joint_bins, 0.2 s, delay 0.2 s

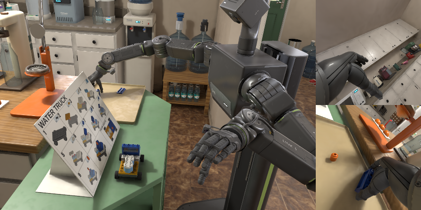R joints 84 59 -105 50 124 -40 -37, 616 -496 33, 0 0 -100, 97 25 0, 51, tips 12 -4 105, 12 82 105, 5 36 62, -8 34 56, -18 33 50. L joints -35 62 55 139 1 -67 63, 420 517 338, 66 56 -50, -38 -32 -87, 81, tips 13 10 103, 18 -89 104, 3 -90 105, -11 -90 102, -24 -88 86. Torso joints 718. Base. Camera 596 888 690, -21 -86 -47, -98 22 4

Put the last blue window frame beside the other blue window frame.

128 128 128 128 128 128 128 133 128 127 128 128 129 128 128 128 128 128 128 127 128 128 128 128 128 128 128 128 128 128 255 128 128 128 128 128 128 128 128 128 128 128 128 128 128 128 128 128 128 128
